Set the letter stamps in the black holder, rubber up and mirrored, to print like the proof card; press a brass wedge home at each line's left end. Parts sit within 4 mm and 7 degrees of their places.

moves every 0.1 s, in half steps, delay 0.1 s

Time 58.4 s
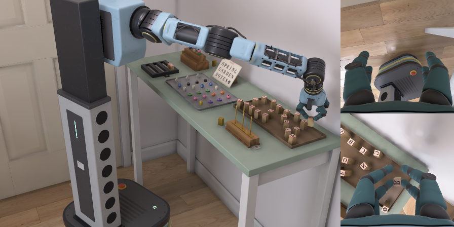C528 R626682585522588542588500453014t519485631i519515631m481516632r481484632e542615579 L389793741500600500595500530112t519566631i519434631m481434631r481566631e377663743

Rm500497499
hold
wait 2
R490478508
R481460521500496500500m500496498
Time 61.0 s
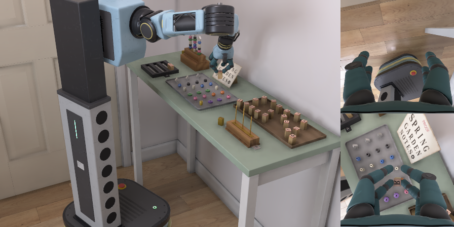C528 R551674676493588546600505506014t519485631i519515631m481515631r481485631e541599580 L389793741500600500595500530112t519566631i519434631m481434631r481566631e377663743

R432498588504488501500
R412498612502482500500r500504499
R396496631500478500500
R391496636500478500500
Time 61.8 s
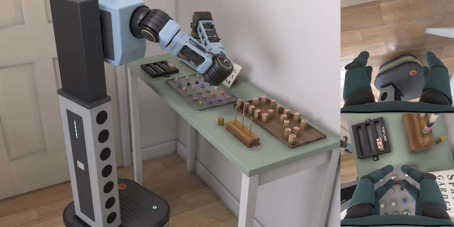C528 R522674714482588544596507527014t519485631i519515631m481515631r481485631e543654619 L389793741500600500595500530112t519566631i519434631m481434631r481566631e377663743

R395504627502478502500
R399516619502480502500m500495499r500503498
R413536600502482502500
R435554576503486503500
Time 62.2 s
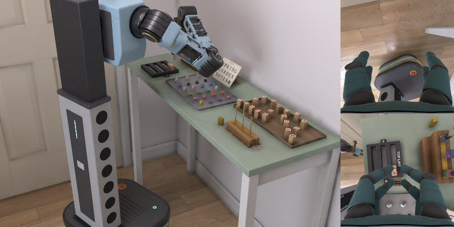C528 R504675736475588541592508539014t519485631i519515631m481515631r481485631e537656646 L389793741500600500595500530112t519566631i519434631m481434631r481566631e377663743

R462560543504492501500
R484554515
R498536500r500504499
Rm500496498
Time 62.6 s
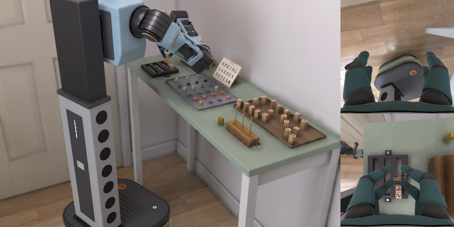C528 R495684746472588539589508545014t519485631i519515631m481514631r481485631e530658654 L389793741500600500595500530112t519566631i519434631m481434631r481566631e377663743

Rm500497498
hold
hold
Rm500497499
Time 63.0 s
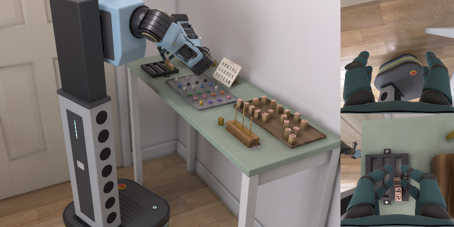C528 R495686746472587540589508545014t519485631i519515631m481515631r481485631e530659653 L389793741500600500595500530112t519566631i519434631m481434631r481566631e377663743

hold
R503500497
R503500495
hold
hold
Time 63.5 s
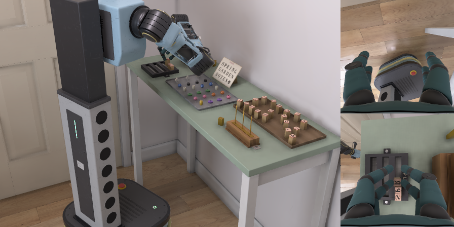C528 R495686746472587540589508545014t519485631i519515631m481515631r481485631e530659652 L389793741500600500595500530112t519566631i519434631m481434631r481566631e377663743

Rr500504499
R500498498m500497500r500504500
hold
R501498496503502497500
R499500494508502490500
R500502492509502488500
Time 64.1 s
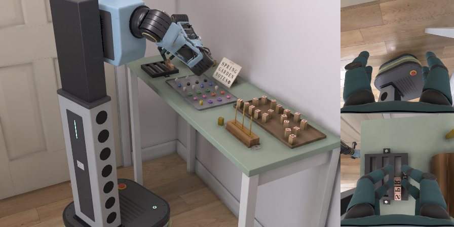C528 R495686745473587541589507545014t519485631i519515631m481515632r481485632e530659652 L389793741500600500595500530112t519566631i519434631m481434631r481566631e377663743

hold
hold
Rm500496498r500504498
Rr500503498
hold
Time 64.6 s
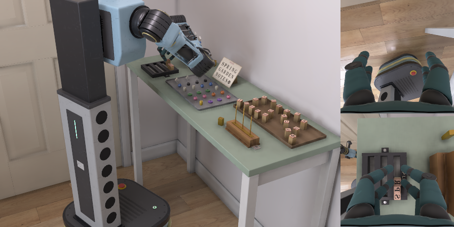C528 R495686745478587544590501544014t519485631i519515631m481515631r481485631e530659651 L389793741500600500595500530112t519566631i519434631m481434631r481566631e377663743

R499502496502500500500
R497508495502500498500
R499512494
R500512492
R504510493
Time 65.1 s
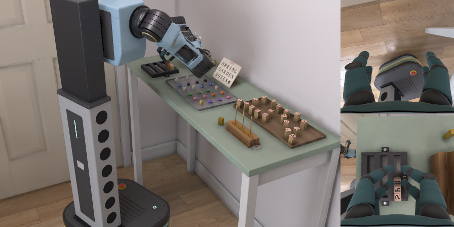C528 R495688744478587544590500544014t519485631i519515631m481515631r481485631e530660650 L389793741500600500595500530112t519566631i519434631m481434631r481566631e377663743

R504508493
R503506495
R501506496
R501506496
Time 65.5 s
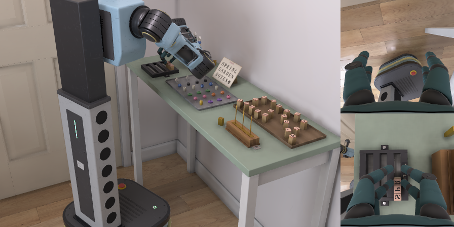C528 R496689744478587545590500544014t519485631i519515631m481515631r481485631e530661649 L389793741500600500595500530112t519566631i519434631m481434631r481566631e377663743

hold
hold
hold
Rt500499500i500502500m500498499r500502499
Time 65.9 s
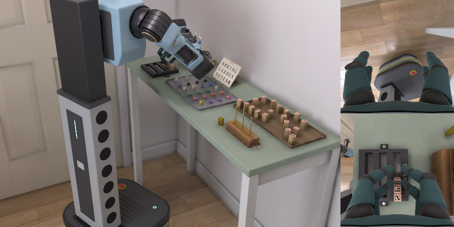C528 R496690744478587545590500544014t519485631i519515631m481515631r481485631e530661648 L389793741500600500595500530112t519566631i519434631m481434631r481566631e377663743

R498498498t500495500i500505500m500503499r500498499
Rr500497499
Rm500504500r500496500
hold
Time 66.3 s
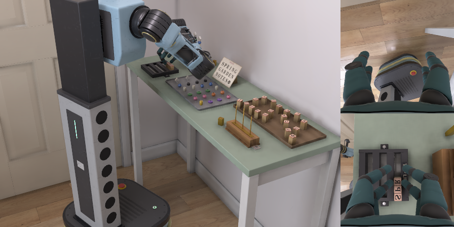C528 R495690744478587545590500544022t519481631i519519631m481517630r481483630e530661648 L389793741500600500595500530112t519566631i519434631m481434631r481566631e377663743

R501484496
R504462493e513486505
R518446471500498498500e527480487
R542440439500494498500
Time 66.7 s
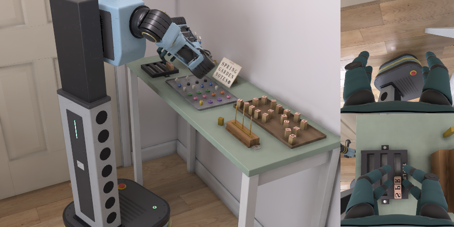C528 R496687743478587545590500544024t519480631i519520631m481519631r481481631e531660649 L389793741500600500595500530112t519566631i519434631m481434631r481566631e377663743

R566452404500490500500
R583468379498486502500
R593486365498484502500
R596494359498484500500
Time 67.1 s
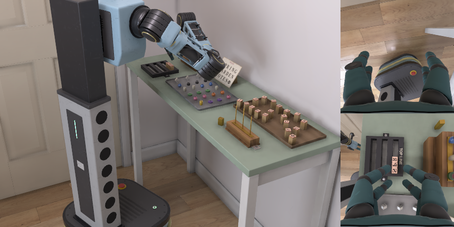C528 R507679727476587544587499549024t519480631i519520631m481519631r481481631e539657637 L389793741500600500595500530112t519566631i519434631m481434631r481566631e377663743

R596500357498484500500
R596500357496484499500
R598502358496484499500
R598500358496484499500
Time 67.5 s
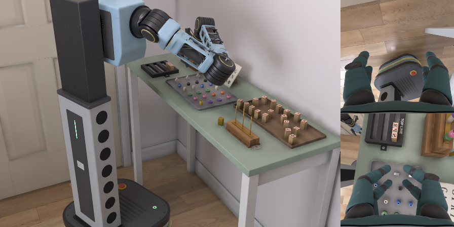C528 R523679703473587541582499557024t519480631i519520631m481519631r481481631e545650610 L389793741500600500595500530112t519566631i519434631m481434631r481566631e377663743

R598502358496484499500
R596500357496484499500
R596500359498482500500
R596498359498482500500e475298445
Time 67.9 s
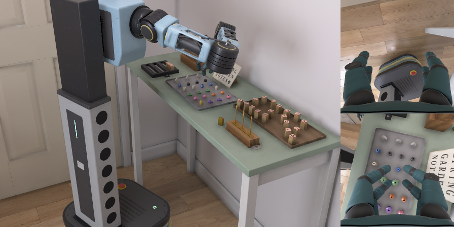C528 R540679679469587537577500564024t519480631i519520631m481519631r481481631e544629586 L389793741500600500595500530112t519566631i519434631m481434631r481566631e377663743

R599496362498484498500
R602496360498486498500
R595506365498488498500
R584520377498488500500
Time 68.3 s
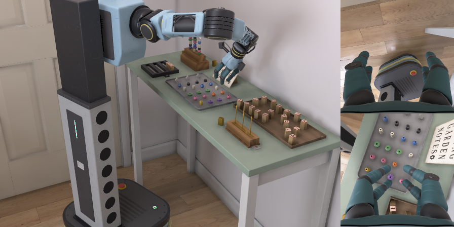C528 R557679656466588534571499571024t519480631i519520631m481519631r481481631e540600578 L389793741500600500595500530112t519566631i519434631m481434631r481566631e377663743

R561534405498490500500
R540544439
R519540469
R505526487
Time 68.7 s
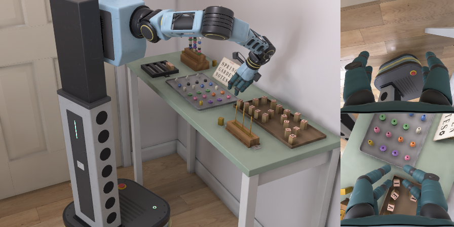C528 R567685641464588533567500574024t519480631i519520631m481519631r481481631e538598577 L389793741500600500595500530112t519566631i519434631m481434631r481566631e377663743

hold
hold
hold
hold
hold
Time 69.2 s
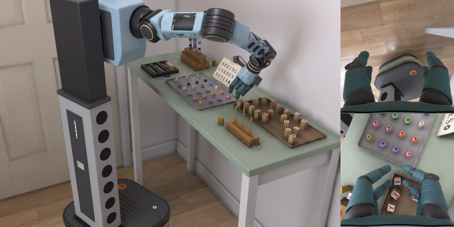C528 R568687640465588532567500574024t519480631i519520631m481519631r481481631e539600577 L389793741500600500595500530112t519566631i519434631m481434631r481566631e377663743

hold
R496498501
hold
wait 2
R498500500
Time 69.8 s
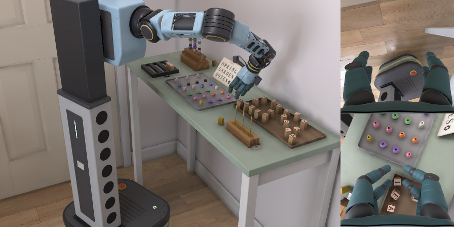C528 R567687640465588532567500574024t519480631i519520631m481519631r481481631e539600577 L389793741500600500595500530112t519566631i519434631m481434631r481566631e377663743

R498504500498498500500
R500510498
R500518498
R498522498
R498522498
